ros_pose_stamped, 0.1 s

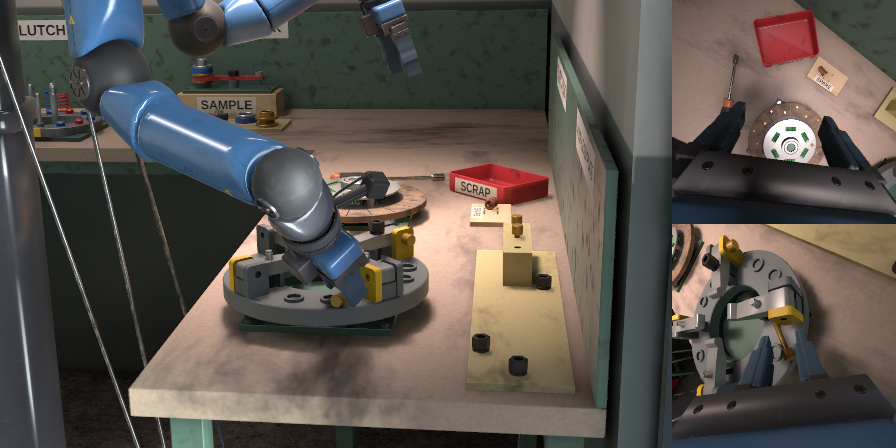R 353 -321 76, 32 60 -73, 57 -74 -35, 30. L 534 333 245, 33 -1 -95, 13 -99 5, 94. Base. Camera 228 -1557 511, 9 96 -28, 99 -10 -2
right_pose: {position: {x: 0.3529, y: -0.3206, z: 0.0763}, orientation: {x: -0.898, y: -0.245, z: -0.252, w: 0.263}}
right_gripper: {position: 0.0305}
left_pose: {position: {x: 0.5340, y: 0.3334, z: 0.2448}, orientation: {x: 0.984, y: 0.068, z: 0.165, w: 0.016}}
left_gripper: {position: 0.0940}
base: {forward: 0.0000, left: 0.0000, turn_left: 0.000}

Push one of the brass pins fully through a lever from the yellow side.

right_pose: {position: {x: 0.3490, y: -0.3229, z: 0.0766}, orientation: {x: -0.899, y: -0.294, z: -0.207, w: 0.249}}
right_gripper: {position: 0.0275}
left_pose: {position: {x: 0.5339, y: 0.3334, z: 0.2446}, orientation: {x: 0.984, y: 0.068, z: 0.165, w: 0.016}}
base: {forward: 0.0000, left: 0.0001, turn_left: 0.000}
